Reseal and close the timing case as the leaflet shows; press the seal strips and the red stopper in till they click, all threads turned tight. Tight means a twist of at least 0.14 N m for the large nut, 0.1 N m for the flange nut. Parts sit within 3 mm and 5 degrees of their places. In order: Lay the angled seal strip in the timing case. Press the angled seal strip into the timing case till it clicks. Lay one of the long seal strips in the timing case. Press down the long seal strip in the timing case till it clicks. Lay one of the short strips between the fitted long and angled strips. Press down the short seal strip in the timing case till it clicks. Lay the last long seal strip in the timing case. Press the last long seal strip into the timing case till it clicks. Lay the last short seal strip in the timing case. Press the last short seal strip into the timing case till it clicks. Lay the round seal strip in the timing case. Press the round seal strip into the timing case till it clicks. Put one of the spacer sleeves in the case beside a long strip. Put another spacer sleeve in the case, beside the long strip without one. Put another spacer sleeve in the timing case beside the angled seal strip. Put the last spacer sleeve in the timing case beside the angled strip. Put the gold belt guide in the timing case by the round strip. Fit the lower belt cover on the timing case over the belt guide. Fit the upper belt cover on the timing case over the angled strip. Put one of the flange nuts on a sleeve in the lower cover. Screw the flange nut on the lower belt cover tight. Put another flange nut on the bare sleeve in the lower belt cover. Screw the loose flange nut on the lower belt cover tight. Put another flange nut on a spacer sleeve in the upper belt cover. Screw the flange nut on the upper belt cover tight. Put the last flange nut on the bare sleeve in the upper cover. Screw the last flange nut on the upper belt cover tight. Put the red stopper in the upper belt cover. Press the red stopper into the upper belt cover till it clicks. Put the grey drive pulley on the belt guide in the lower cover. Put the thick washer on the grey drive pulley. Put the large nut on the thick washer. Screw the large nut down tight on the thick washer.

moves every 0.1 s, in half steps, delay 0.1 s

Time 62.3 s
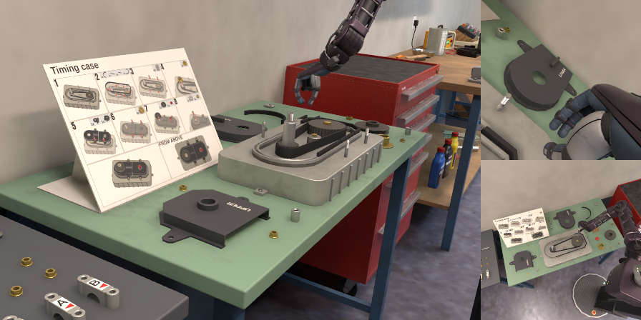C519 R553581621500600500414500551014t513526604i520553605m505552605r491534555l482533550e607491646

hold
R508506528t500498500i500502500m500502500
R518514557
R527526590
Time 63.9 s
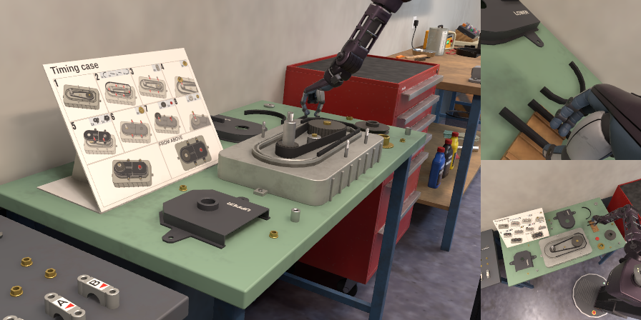C519 R565600665500600500414500551018t513524604i520554605m505554605r491534555l482533550e618498652

hold
R501512496500502500500
R501526496
R501532496
R503524497
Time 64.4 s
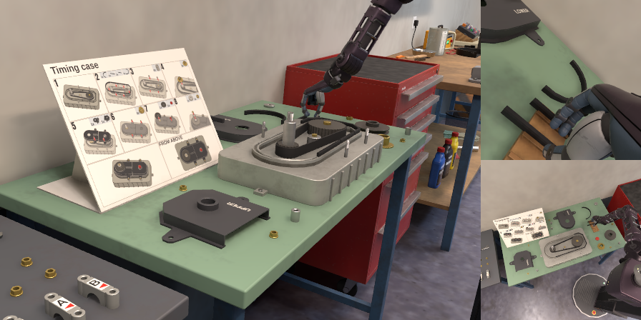C519 R565602664500600500415500552018t513524604i520554605m505554605r491534555l482533550e617500651

R503512497
R501504498501500498500
hold
hold
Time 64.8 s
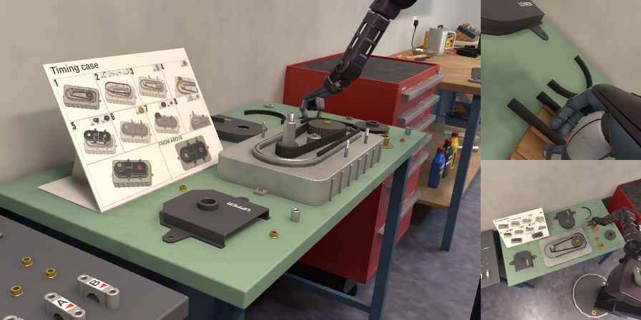C519 R565606664500600500415500552018t513524604i520554605m505554605r491534555l482533550e617503649

hold
hold
Rt500505500i500495500m500495500
R501500498
Ri500495500m500495500
